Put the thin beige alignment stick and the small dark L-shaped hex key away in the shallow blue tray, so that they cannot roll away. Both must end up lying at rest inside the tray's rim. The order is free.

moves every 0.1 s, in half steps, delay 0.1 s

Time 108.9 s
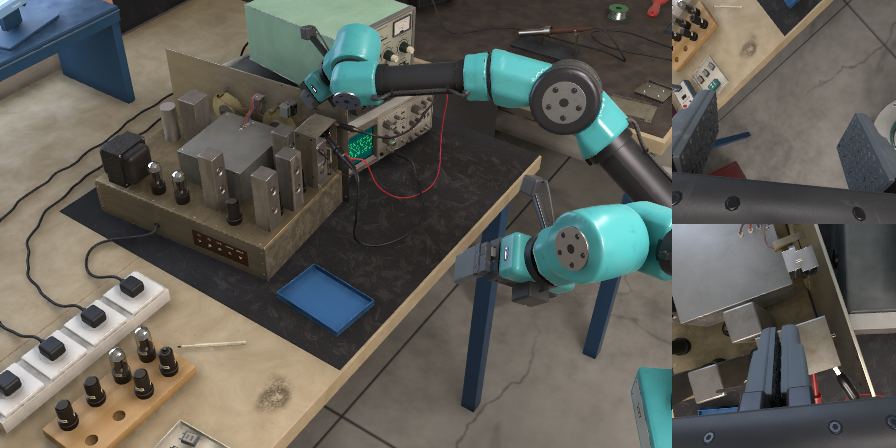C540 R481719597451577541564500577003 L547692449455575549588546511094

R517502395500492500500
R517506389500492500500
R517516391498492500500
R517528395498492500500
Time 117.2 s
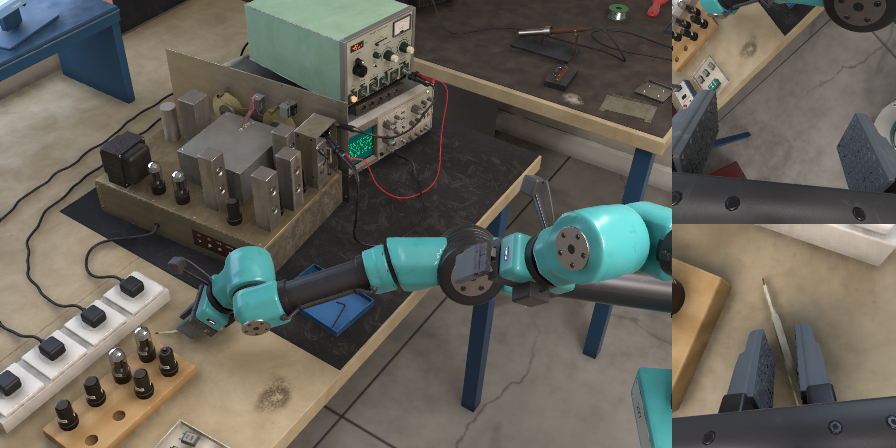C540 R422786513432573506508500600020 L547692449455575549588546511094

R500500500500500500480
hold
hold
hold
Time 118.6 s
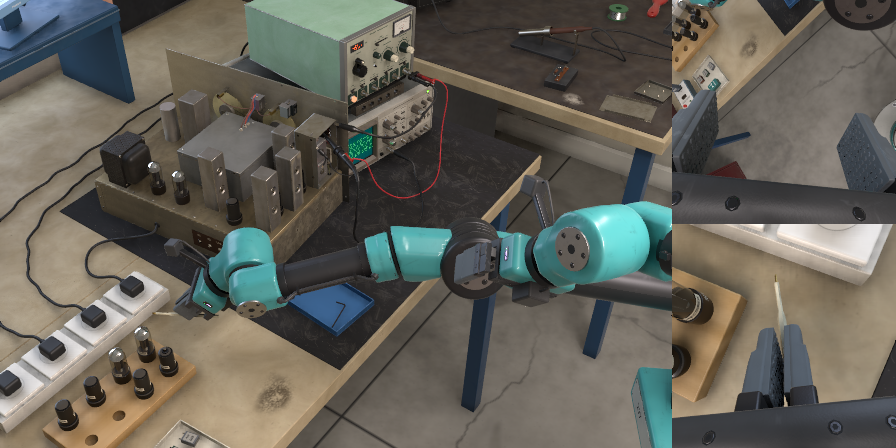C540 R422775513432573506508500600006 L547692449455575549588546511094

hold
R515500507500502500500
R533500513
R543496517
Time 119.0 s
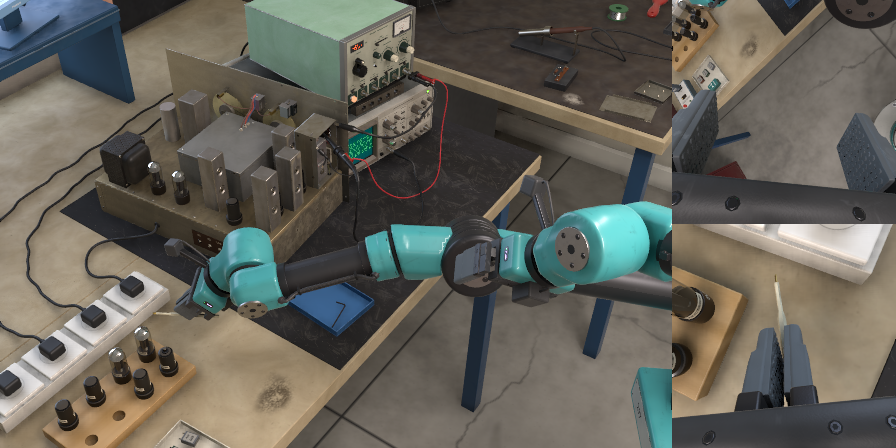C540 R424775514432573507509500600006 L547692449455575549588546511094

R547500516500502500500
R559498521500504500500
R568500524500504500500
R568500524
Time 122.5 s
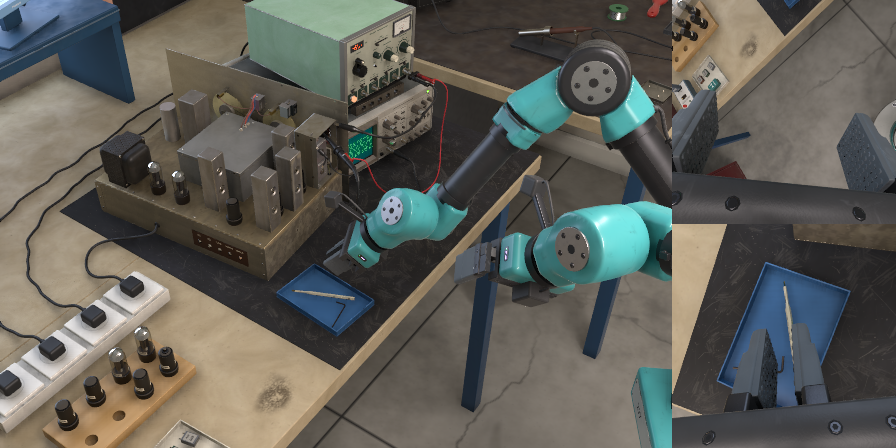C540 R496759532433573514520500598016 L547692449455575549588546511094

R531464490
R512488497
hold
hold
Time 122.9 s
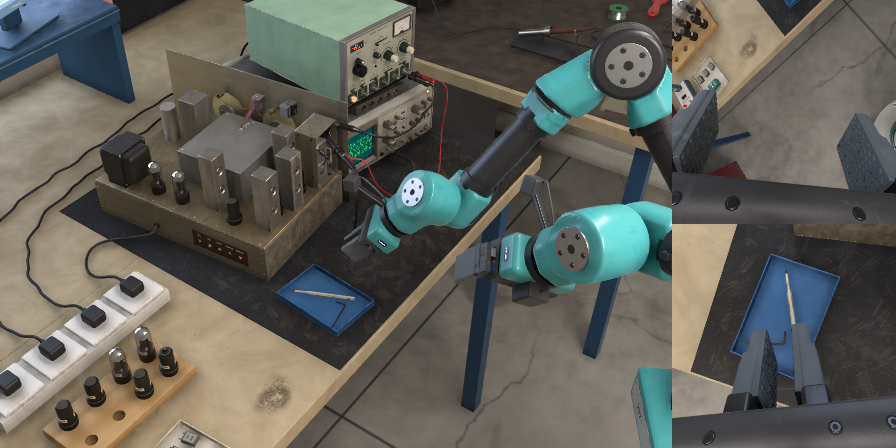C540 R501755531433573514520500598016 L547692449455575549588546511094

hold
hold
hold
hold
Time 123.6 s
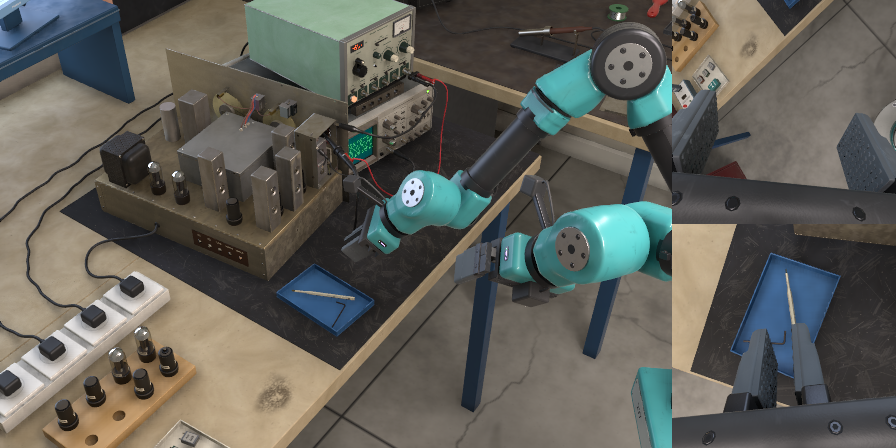C540 R501755531433573514520500598016 L547692449455575549588546511094

done
